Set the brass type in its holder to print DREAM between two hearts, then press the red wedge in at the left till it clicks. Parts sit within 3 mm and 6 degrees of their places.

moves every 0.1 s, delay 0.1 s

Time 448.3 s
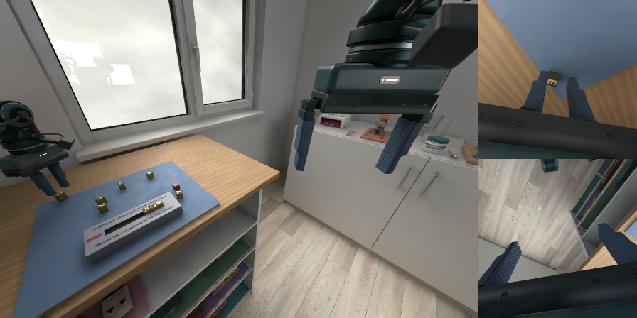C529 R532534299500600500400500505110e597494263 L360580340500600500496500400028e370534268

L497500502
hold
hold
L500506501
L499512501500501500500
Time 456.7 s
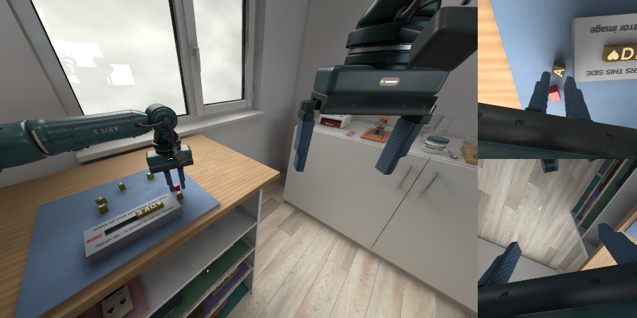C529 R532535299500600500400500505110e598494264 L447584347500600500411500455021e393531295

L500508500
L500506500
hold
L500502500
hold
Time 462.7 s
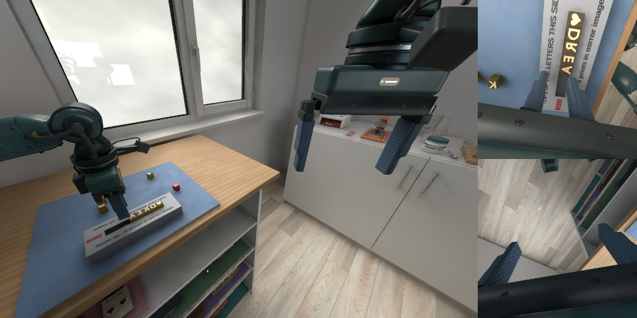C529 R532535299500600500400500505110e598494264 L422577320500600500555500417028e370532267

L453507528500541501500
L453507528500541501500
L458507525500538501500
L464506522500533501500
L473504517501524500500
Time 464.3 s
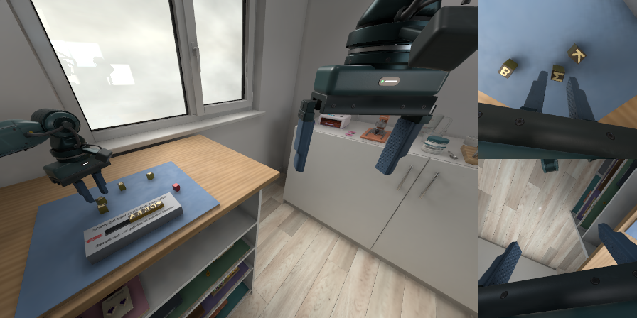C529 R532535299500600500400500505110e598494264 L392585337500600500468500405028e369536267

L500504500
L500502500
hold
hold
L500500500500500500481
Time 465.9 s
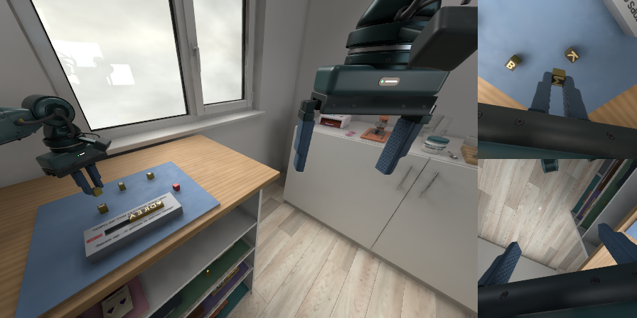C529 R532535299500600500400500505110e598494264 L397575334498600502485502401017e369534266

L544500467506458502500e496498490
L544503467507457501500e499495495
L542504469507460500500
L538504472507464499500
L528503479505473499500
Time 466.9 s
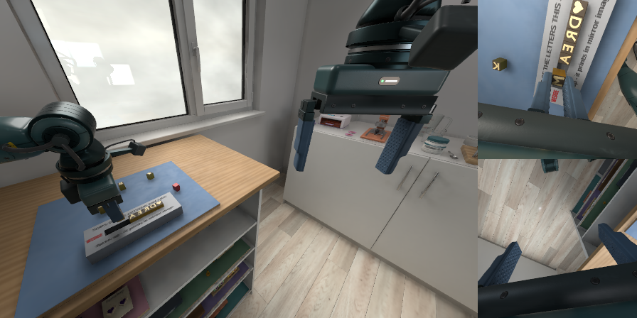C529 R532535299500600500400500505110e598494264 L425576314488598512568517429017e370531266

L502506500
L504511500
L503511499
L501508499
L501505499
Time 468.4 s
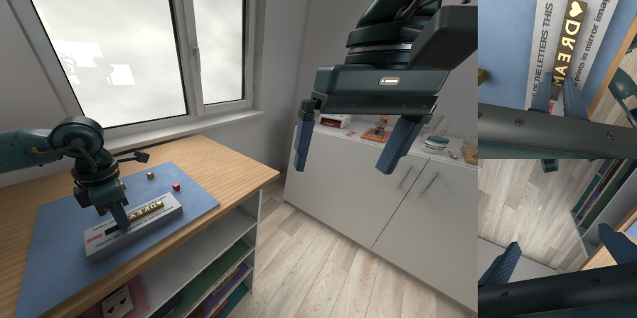C529 R533535299500600500400500505110e598494264 L426583315500600500569500428017e370534267

hold
L501501501501500500511
hold
hold
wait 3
L500493500
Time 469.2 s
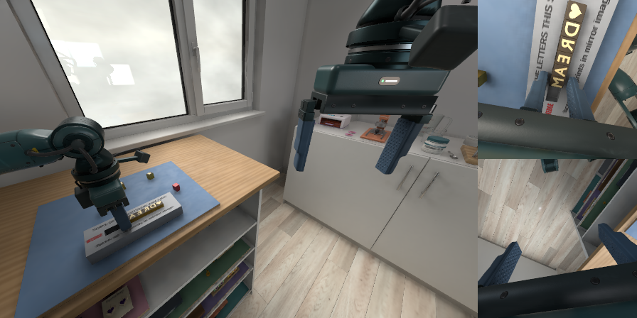C529 R532535299500600500400500505110e598494264 L427583315500600500569500428028e370534267

L499486501500498500500e502492500
L498482510500490500500
L496483521500479499500
L493491533500467499500
L491500541499458500500
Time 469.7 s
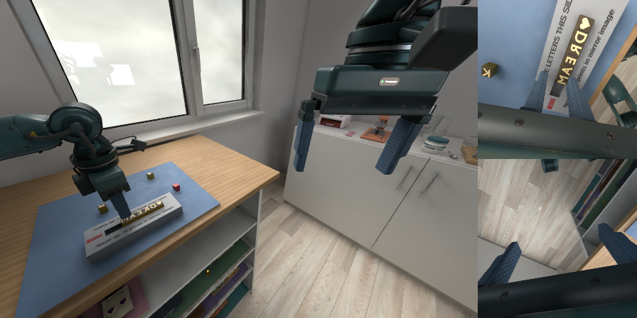C529 R532535299500600500400500505110e597494264 L425576321500600500583500445028e372530270

L490505546499454500500e516492523
L490505547500453500500e517491522
L490505547501453500500e519493523
L490505547501453500500e521495524
L490506547501453500500
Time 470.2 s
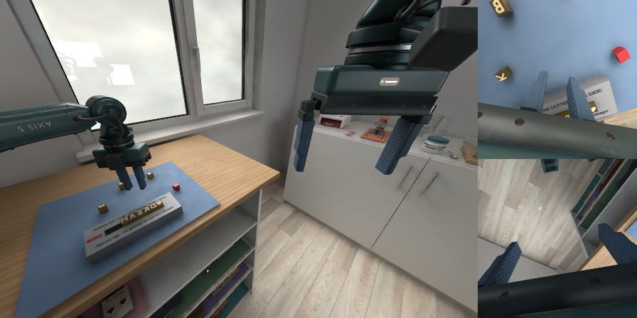C529 R533535299500600500400500505110e597494264 L419578345500600499596500527028e382526283

L490505546501454500500
L491505542501458500500
L492504536500463500500
L494503527500473501500
L496502517501483501500
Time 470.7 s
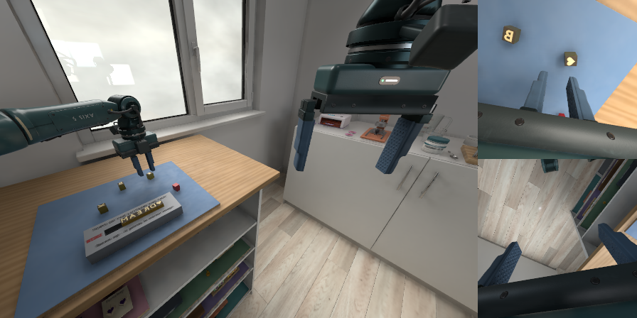C529 R532535299500600500400500505110e597494264 L414580367501600499550500586028e396527296

L498501508501492500500
hold
hold
hold
L499506500500499500500
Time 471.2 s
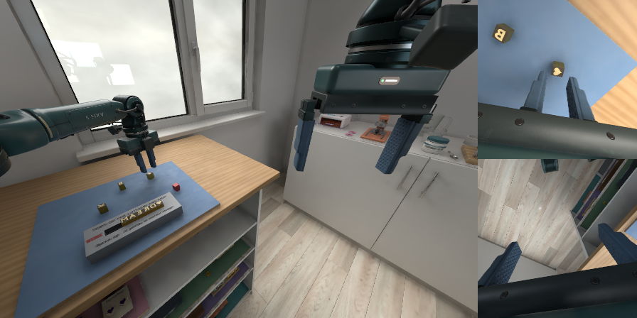C529 R532535299500600500400500505110e597494264 L413581370500600500541500591028e397527297

L499512500500498500500
L499515500
L500512500
L500508500
L500505500
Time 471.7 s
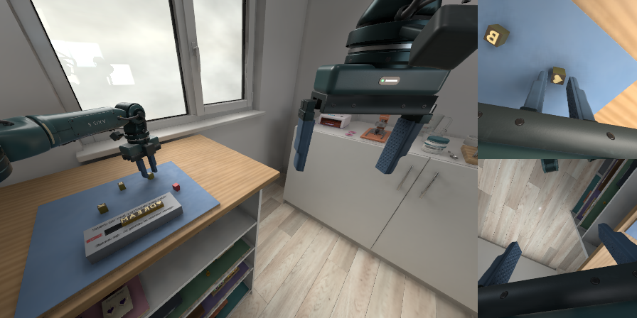C529 R532535299500600500400500505110e597494264 L413586370500600500539500592028e396530297

hold
hold
L500500500500500500481
hold
hold
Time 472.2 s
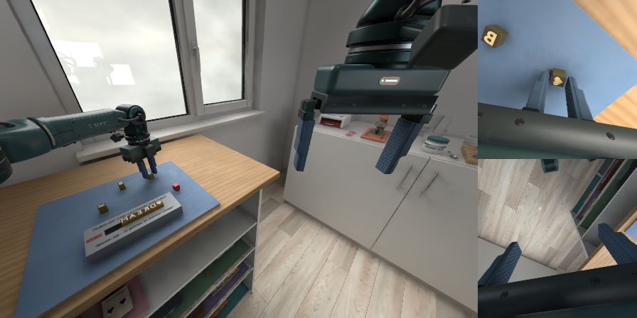C529 R532535299500600500400500505110e597494264 L413587370500600500539500592018e396530297

hold
hold
hold
L501492500
L501483499500501500500
L501470495501505501500
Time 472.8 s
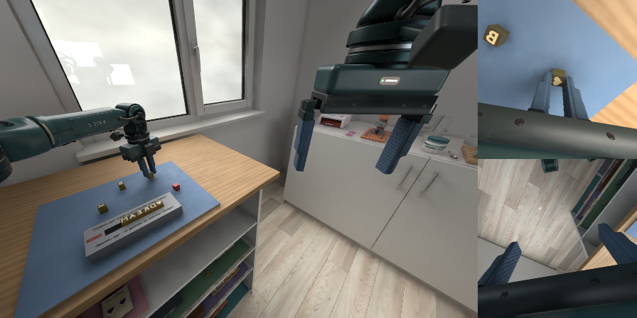C529 R532535299500600500400500505110e598494264 L413584370500600500540500592017e397529297

L501465487501512501500
L503475471501527502500e479484478
L505490457501541504500
L506499450501548505500
L507502449501549505500
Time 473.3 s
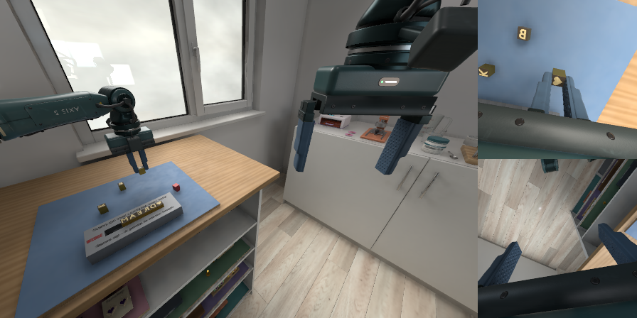C529 R532535299500600500400500505110e598494264 L416574353496600504583501556017e385524285

L507503448500549505500
L507502448499549506500
L507502448499549507500e479509471
L507503449498549507500e483507473
L506502453497545507500
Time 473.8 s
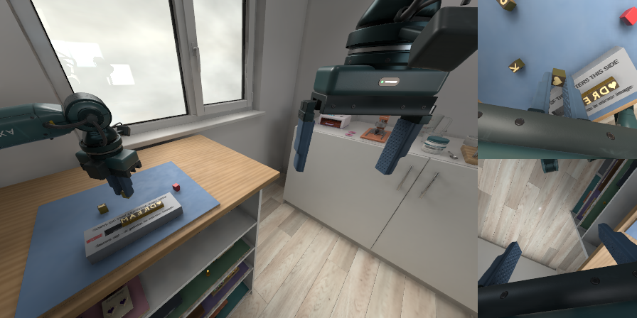C529 R533535299500600500400500505110e598494264 L420575326491599510594512469017e372528268

L505502458497539507500
L504502469498529505500
L503502480498519503500
L502501490499510502500
hold
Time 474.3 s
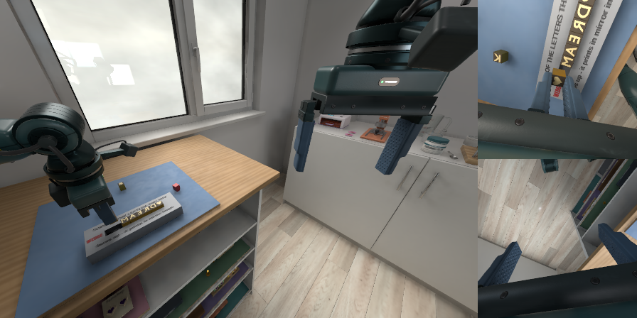C529 R532535299500600500400500505110e598494264 L422576311488599512569517429017e368532262

hold
hold
L502506500
L503511500
L503511499
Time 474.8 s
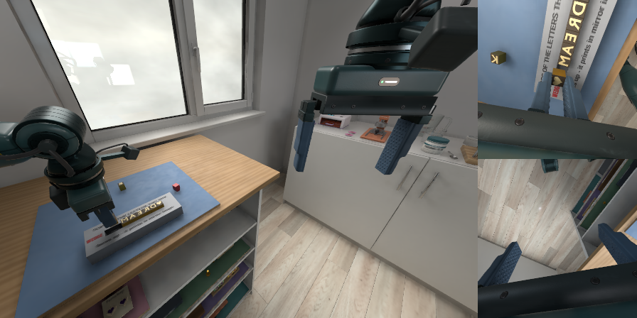C529 R532535299500600500400500505110e598494264 L423578311488598512568517429017e368532262

L501508499
L501505498
L502503498499500499500
L502502499497500497500
L501504500494500494500
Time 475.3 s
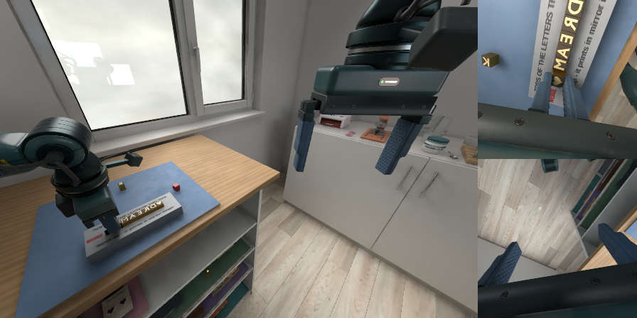C529 R532535299500600500400500505110e598494264 L423581311489599511569516429017e368533262

L500505501492500492500
L500506502491500491500
L501505502494500494500
L501504502
hold
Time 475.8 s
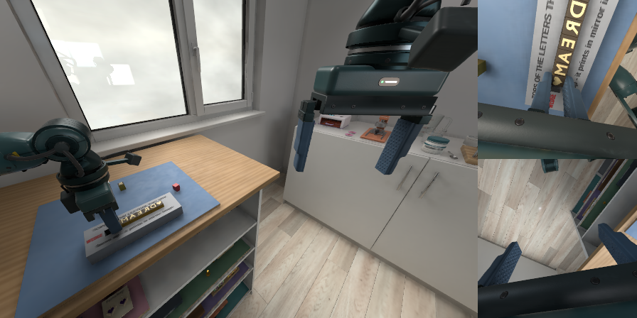C529 R532535299500600500400500505110e598494264 L424583312500600500570500428017e368535262

hold
L500500501500500500500
hold
L500501501500500500511
hold
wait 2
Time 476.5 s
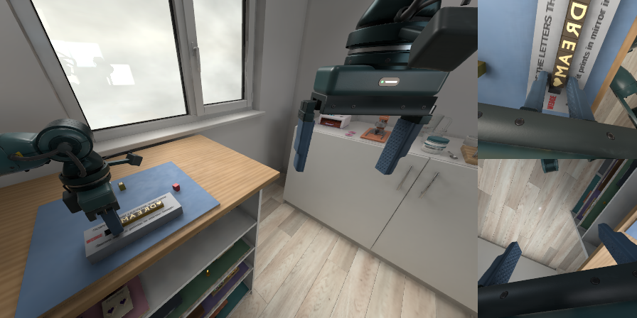C529 R532535299500600500400500505110e598494264 L424584312500600500570500428028e368535263

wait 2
L500492500
L501485502
L506482512500499500500e508486511
L512485524500497500500e514481521
L518493539500494500500e521481532
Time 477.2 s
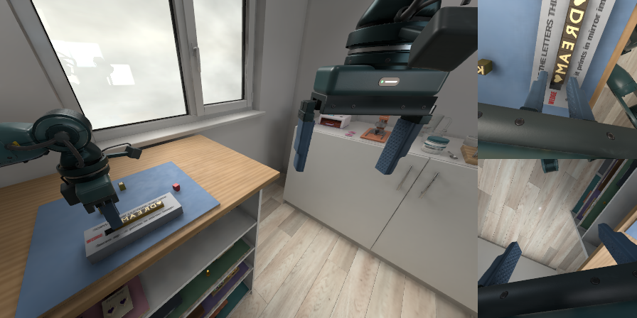C529 R533535299500600500400500505110e598494264 L425578316500600500570500429028e371529267

L522502549500492500500e528484540
L524507553500492500500e533488542
L524508552500492500500e535492540
L523507548501493500500e534496535
L520506542501494500500e532498529
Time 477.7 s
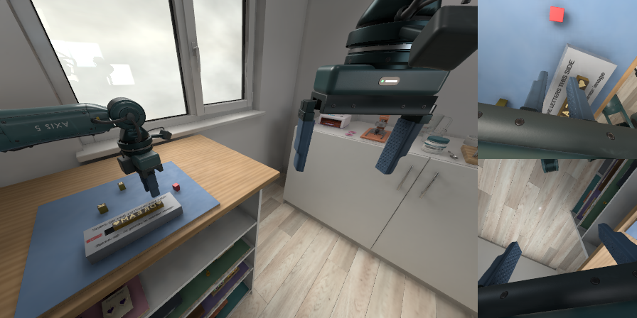C529 R532535299500600500400500505110e597494264 L438579344500600499580500440028e388524289

L514505531501495499500
L509503520
L504502510501499500500
hold
hold
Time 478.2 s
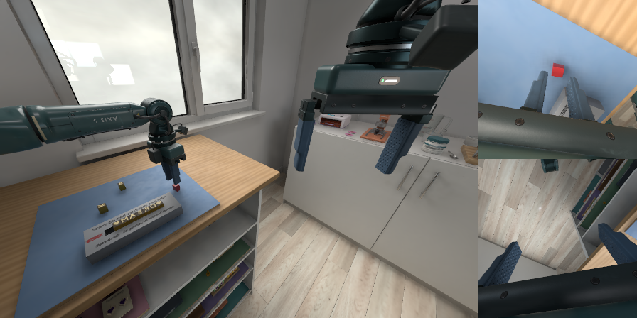C529 R532535299500600500400500505110e597494264 L442581354500600500583500444028e396524295

hold
L499505500500499500500
L499510499500498500500
L500513499
L500512500
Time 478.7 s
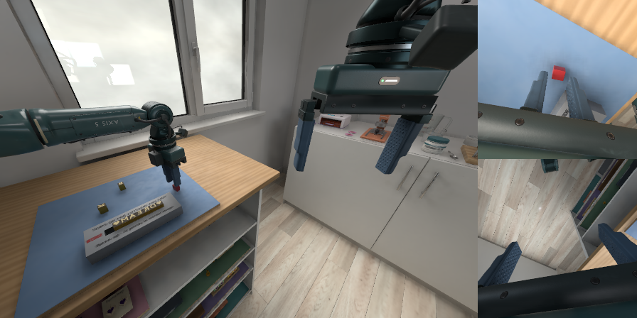C529 R532535299500600500400500505110e598494264 L442584354500600500584500446028e396525295

L500508500
L500504500
L500502500
hold
L499500500500500500481
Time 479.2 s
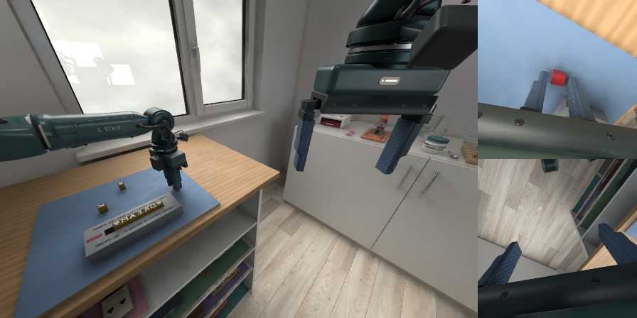C529 R532535299500600500400500505110e597494264 L442587354500600500584500446028e395526295

hold
L500500500
hold
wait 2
L500494500
L500485499
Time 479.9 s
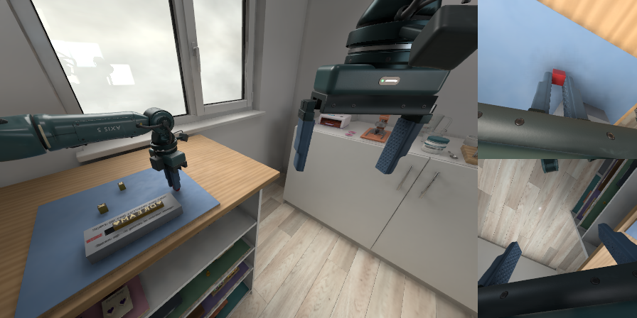C529 R532535299500600500400500505110e598494264 L442586354500600500584500446017e395526295

L498474497
L495468491501501501500
L488475476502504502500
L480488460503506503500e470494471
L475498452503507504500e464500464
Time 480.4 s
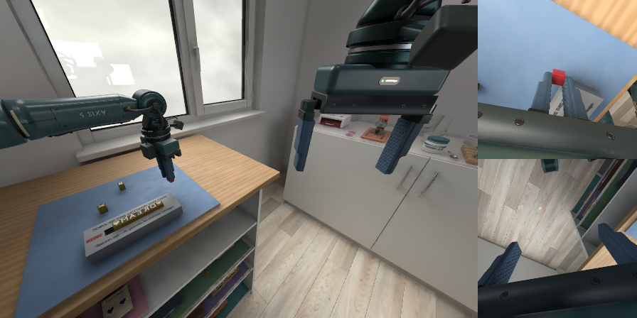C529 R532535299500600500400500505110e597494264 L438574346498600503582503443017e388521287

L475502451503507504500e465506462
L475503451502507504500
L475503451502507505500
L477503455502507505500
L480502461502506504500
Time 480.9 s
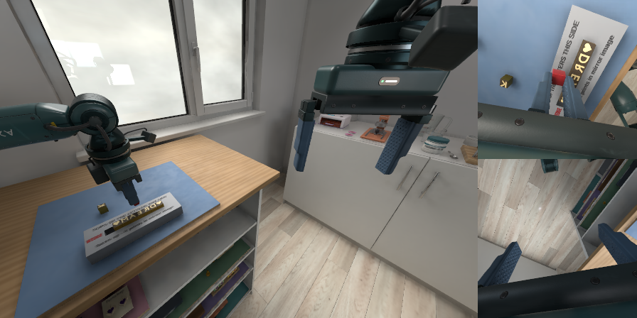C529 R533535299500600500400500505110e598494264 L425575320491599510573513433017e371528266

L486502472501504503500
L491501482501503502500
L495501492
hold
L500500500
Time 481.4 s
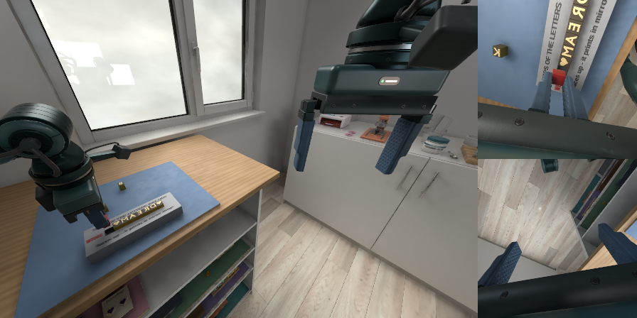C529 R533535299500600500400500505110e598494264 L420576309488599513568517429017e367533259

hold
L501501499
L501506499
L502510498500499500500
L502510498
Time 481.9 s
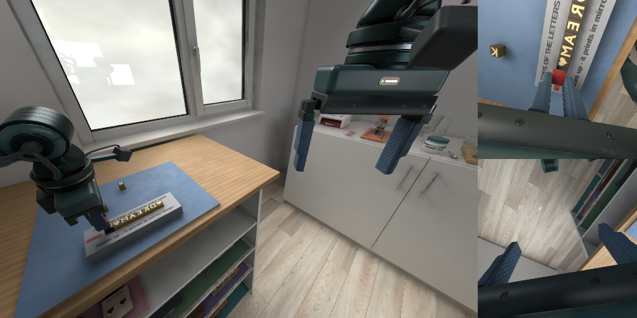C529 R532535299500600500400500505110e598494264 L421578308488599512569517429017e367534259

L501508498
L501505498
L502503498499500499500
L502502499497500497500
L501504500494500494500
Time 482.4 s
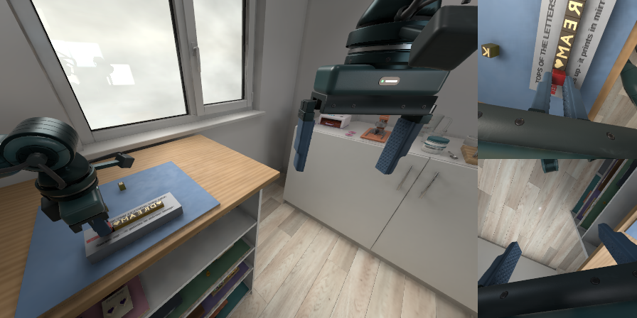C529 R532535299500600500400500505110e598494264 L421580308489599511569516430017e366535259

L500506501491501492500
L499506501490501491500
L499503500494500494500
hold
hold
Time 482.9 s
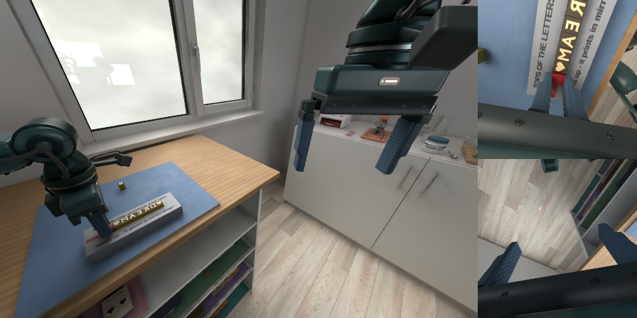C529 R532535299500600500400500505110e598494264 L420582308500600500570500428017e366537258

hold
L500503500
L500505500
L500506500
L500508500
L500509500
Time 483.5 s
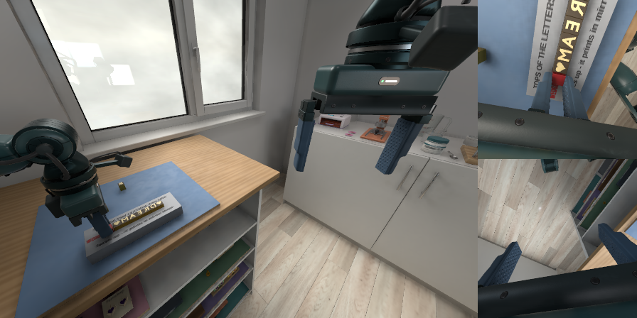C529 R532535299500600500400500505110e597494264 L420583309500600501570501428017e366537258

L500509500
hold
hold
L500505500
L500501500
L500498500
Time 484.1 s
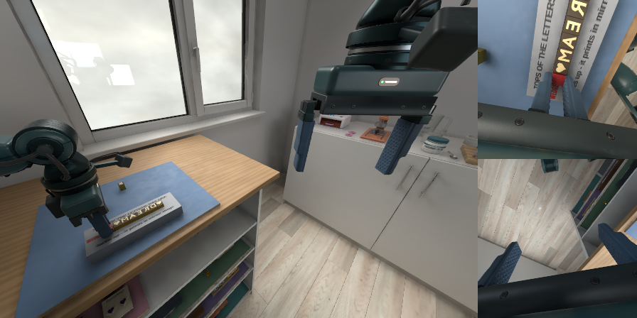C529 R533535299500600500400500505110e598494264 L420583309500600501570500428017e366537258

L500496500
hold
L500495500
hold
hold
L500495500500500500511
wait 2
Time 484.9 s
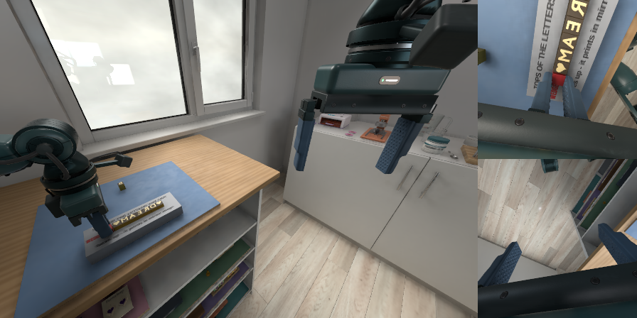C529 R532535299500600500400500505110e598494263 L420582309501600500570500428022e366537258

hold
hold
hold
L500501499
hold
hold
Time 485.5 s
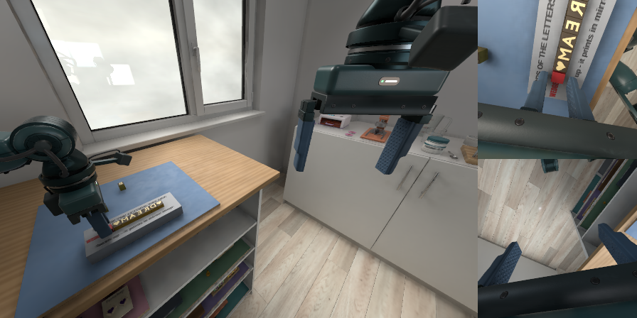C529 R532535299500600500400500505110e598494264 L420582308500600500570500428028e366537258

L500494500e501495500
L500486500e501493500
L499475497e502491500
L498468493
L494464484500500501500
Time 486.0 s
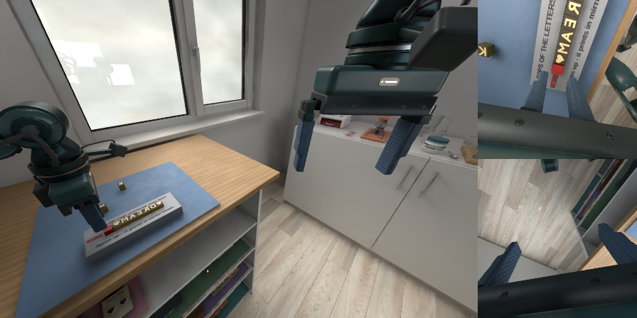C529 R532535299500600500400500505110e598494264 L420572307501600500570500428028e366534257

L491465476
L490468472
L490472473
L492479479
L495487486e499495490
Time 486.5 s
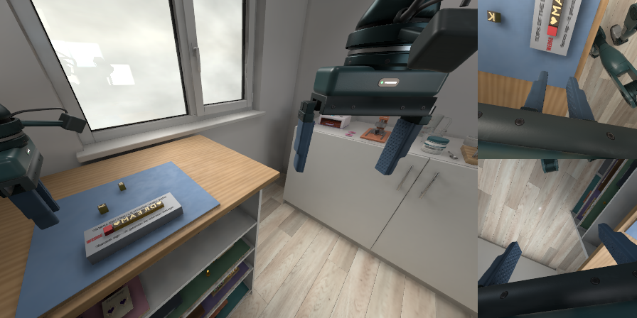C529 R533535299500600500400500505110e598494264 L415556294500600501570501428028e364535251

L497494493e499494491
hold
hold
hold
hold
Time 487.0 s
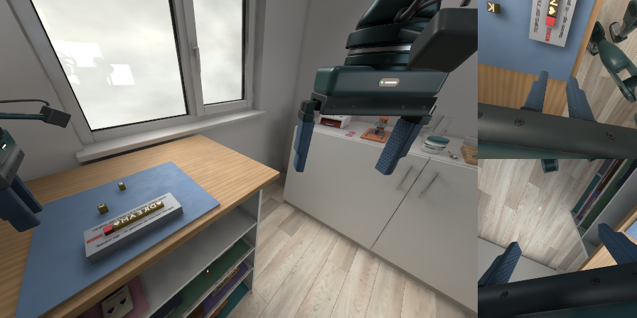C529 R533535299500600500400500505110e598494264 L415554293500600500569500428028e364533249

hold
hold
hold
hold
hold
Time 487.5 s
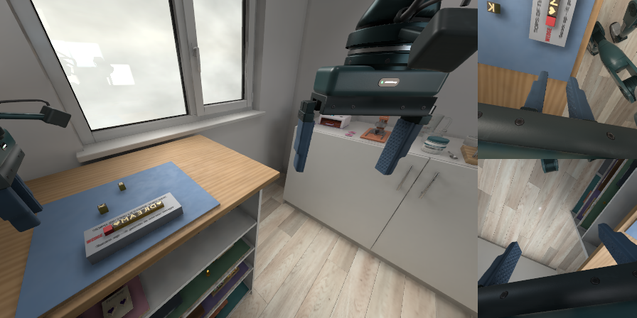C529 R532535299500600500400500505110e598494264 L415554293500600500569500428028e364533249

hold
hold
hold
hold
hold
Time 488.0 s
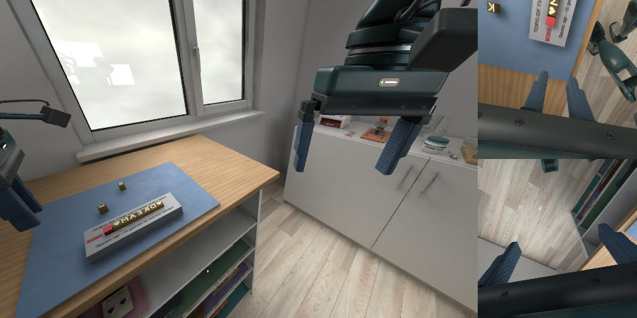C529 R532535299500600500400500505110e598494264 L415554293500600500569500428028e364533249

done
